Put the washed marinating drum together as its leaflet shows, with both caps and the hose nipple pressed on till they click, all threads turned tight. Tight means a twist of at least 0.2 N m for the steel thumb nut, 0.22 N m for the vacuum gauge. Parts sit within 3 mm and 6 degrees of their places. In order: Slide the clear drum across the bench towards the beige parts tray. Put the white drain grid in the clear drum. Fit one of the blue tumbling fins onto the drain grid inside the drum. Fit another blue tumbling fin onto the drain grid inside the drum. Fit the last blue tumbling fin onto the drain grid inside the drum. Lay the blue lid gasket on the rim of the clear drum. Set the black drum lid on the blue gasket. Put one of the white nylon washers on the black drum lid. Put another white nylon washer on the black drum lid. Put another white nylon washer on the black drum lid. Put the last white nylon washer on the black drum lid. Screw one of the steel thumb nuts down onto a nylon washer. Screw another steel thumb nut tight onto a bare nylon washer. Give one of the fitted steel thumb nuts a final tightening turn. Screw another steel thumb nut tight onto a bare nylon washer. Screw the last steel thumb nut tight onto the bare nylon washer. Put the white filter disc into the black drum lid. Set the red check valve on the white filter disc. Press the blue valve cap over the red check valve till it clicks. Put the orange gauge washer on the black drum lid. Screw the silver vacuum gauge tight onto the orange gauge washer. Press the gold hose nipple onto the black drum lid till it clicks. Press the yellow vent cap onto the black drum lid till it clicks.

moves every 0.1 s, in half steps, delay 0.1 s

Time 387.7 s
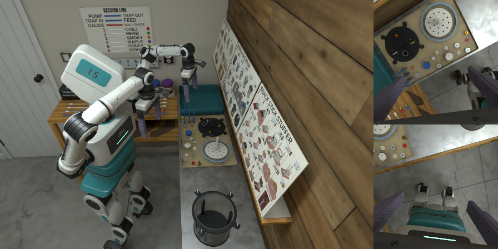C541 R458680450500600500465500406128e411629394 L505687530510599502470505405128e442644571

L506488515501492480500
L506488515501490477500
L508486514502490474500
L509482513500490473500
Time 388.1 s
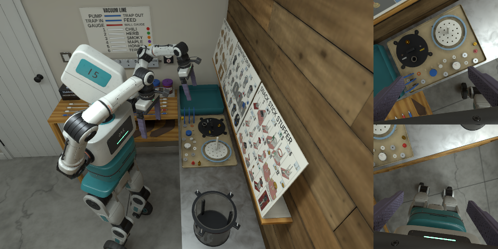C541 R458680450500600500465500406128e411629394 L507685533525597505478510403128e437646576

L508480511499490471500e478524528
L510476510499492467500
L510470508496492463500
L507466503495492462500
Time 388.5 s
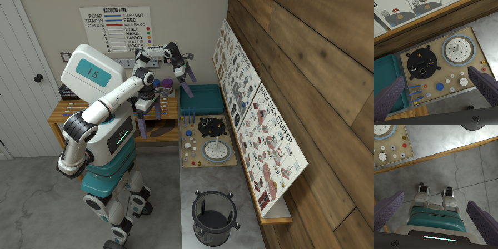C541 R458680450500600500465500406128e411629394 L509680535546588507488514402128e431651582

L506462498494494460500
L505458494492494457500
L502452489489496454500e475538523
L498444484488500452500e476540522
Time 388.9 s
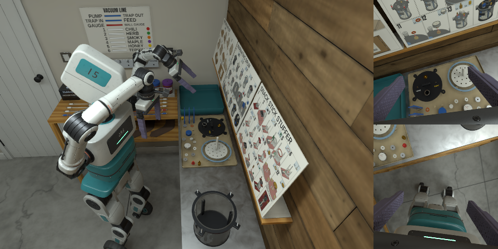C541 R458680450500600500465500406128e411629394 L510672535571570506497511401128e426659588

L498438480491506453500e486544522
L504436478498514452500e492546520
L517434483511522453500e495548518
L531434488526526457500e502546516
